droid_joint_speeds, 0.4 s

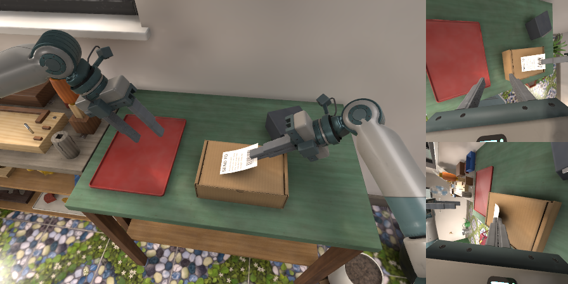R joints 75 26 -61 74 116 -81 28, 672 -14 135, -22 76 -62, 17 -59 -79, 0. L joints 100 61 -83 112 105 -77 70, 583 258 190, 20 -38 -90, 25 -87 43, 70. Torso joints 548. Camera 275 -91 665, 57 29 -77, 42 -91 -3

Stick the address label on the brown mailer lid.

[-0.07, 0.02, -0.05, -0.03, 0.00, 0.04, -0.12, 1.00, 0.00, 0.00, 0.00, 0.00, 0.00, 0.00, 0.00, 0.45, 0.001]
